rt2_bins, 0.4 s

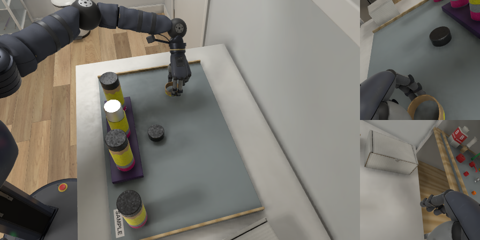R 465 -197 253, 0 0 -100, 100 0 0, 96, tips 15 -12 123, 21 106 124, 4 106 125, -13 107 122, -28 104 102. L 447 544 46, -15 -8 -99, -50 86 0, 53, tips 15 -12 124, 24 -80 126, 6 -80 126, -10 -40 60, -21 -40 55. Base. Camera 604 -95 772, -11 56 -83, 98 22 2

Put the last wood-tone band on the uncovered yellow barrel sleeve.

0 128 128 128 128 128 128 0 128 128 128 128 128 128 128 128 128 128 128 128 128 128 128 110 92 180 127 129 120 154 128 128 128 128 127 127 128 127 128 128 127 127 128 127 126 128 128 128
